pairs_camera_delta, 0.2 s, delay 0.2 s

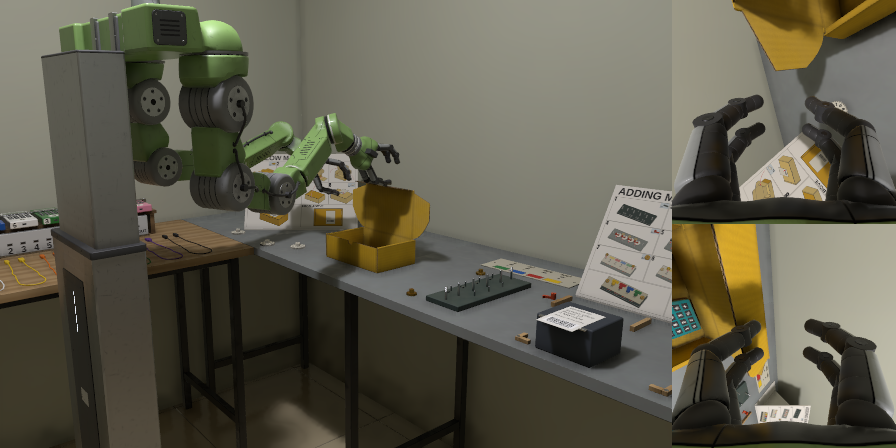R 152 -158 1787, 68 37 64, 38 -92 12, 48, tips 18 -33 147, 18 31 146, -18 31 146, -18 -34 147. L 15 -132 2016, 75 58 32, -62 79 2, 45, tips 18 31 147, 18 -31 147, -18 -31 146, -18 31 147. Base. Camera 510, -1 -98 -22

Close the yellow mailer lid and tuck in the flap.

R: position x=-1 y=+27 z=+4 rotation rx=-2.1 ry=-0.5 rz=+2.6 grip=-1 thumb thumb_x=+0 thumb_y=+2 thumb_z=-1 index index_x=+0 index_y=+0 index_z=+0 middle middle_x=+0 middle_y=+0 middle_z=+0 ring ring_x=+0 ring_y=-10 ring_z=+1 | L: position x=+0 y=-1 z=-1 grip=+1 thumb thumb_x=+0 thumb_y=+0 thumb_z=+0 index index_x=+0 index_y=-1 index_z=+0 middle middle_x=+0 middle_y=-1 middle_z=+0 ring ring_x=+0 ring_y=+0 ring_z=+0 | base forward=+0 left=+0 turn_left=+0.0
